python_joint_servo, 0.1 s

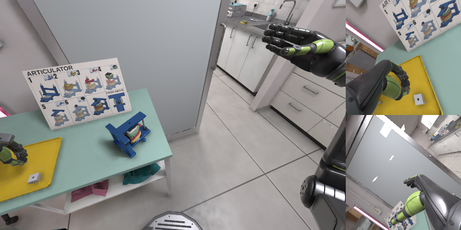R joints 37 33 16 113 90 -64 68, 472 -226 461, 10 99 10, 99 -11 12, 96, tips 15 -12 123, 21 106 124, 4 106 125, -13 107 122, -28 104 102. L joints 115 123 -114 119 54 -64 40, 284 580 104, 0 1 -100, -79 -61 -1, 19, tips 15 -27 124, 24 -59 125, 6 -63 125, -10 -41 57, -21 -40 52. Torso joints 447. Base. Camera 100 7 567, 69 4 -72, 7 -100 0
right.servo_j([0.638, 0.584, 0.277, 1.980, 1.567, -1.122, 1.186])
right.gripper.move(0.096)
right.move_thumb(0.015, -0.012, 0.123)
right.move_index(0.021, 0.106, 0.124)
right.move_middle(0.004, 0.106, 0.125)
right.move_ring(-0.013, 0.107, 0.122)
right.move_little(-0.028, 0.104, 0.102)
left.servo_j([2.004, 2.151, -1.982, 2.073, 0.942, -1.123, 0.691])
left.gripper.move(0.019)
left.move_thumb(0.015, -0.027, 0.124)
left.move_index(0.024, -0.059, 0.125)
left.move_middle(0.006, -0.063, 0.125)
left.move_ring(-0.010, -0.041, 0.057)
left.move_little(-0.021, -0.040, 0.052)
torso.move(0.447)
base.move(0.000, 0.000, 0.000)

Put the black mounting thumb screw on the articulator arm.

right.servo_j([0.635, 0.583, 0.278, 1.980, 1.568, -1.122, 1.183])
left.servo_j([2.043, 2.066, -1.937, 2.187, 0.922, -1.321, 0.896])
left.gripper.move(0.004)
left.move_thumb(0.016, -0.045, 0.119)
left.move_index(0.022, -0.051, 0.122)
left.move_middle(0.006, -0.055, 0.122)
left.move_ring(-0.010, -0.042, 0.057)
torso.move(0.449)
